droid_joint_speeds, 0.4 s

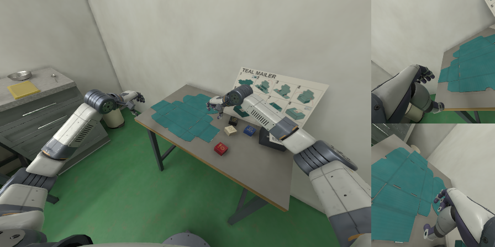R joints 67 27 -60 78 59 -60 -1, 702 -90 890, 16 -2 -99, 74 67 10, 42, tips 16 8 119, 15 85 119, 6 44 74, -10 40 66, -21 39 60. L joints 35 50 -20 107 43 -61 22, 639 313 949, 37 -8 -92, -92 13 -38, 70, tips 15 -4 125, 21 -88 125, 4 -89 125, -12 -88 121, -28 -90 109. Torso joints 624. Base. Head 6 44. Camera 132 9 1340, 72 8 -69, 11 -99 0

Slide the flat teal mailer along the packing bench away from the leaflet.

[-0.01, -0.21, 0.02, -0.54, 0.44, 0.20, -1.00, 0.68, 0.001, 0.021, -0.017, 0.002, -0.017, -0.015, 0.000, 0.000, -0.002, 0.000, 0.000, 0.000, 0.000, 0.000, 0.000, 0.17, -0.36, -0.18, -0.75, 0.01, 0.72, -0.49, 0.43, 0.000, -0.014, 0.000, 0.000, 0.016, 0.000, 0.000, 0.014, 0.000, 0.000, 0.016, 0.000, 0.000, 0.012, -0.001, 0.000, 0.000, 0.000, 0.000, 0.00, 0.00]
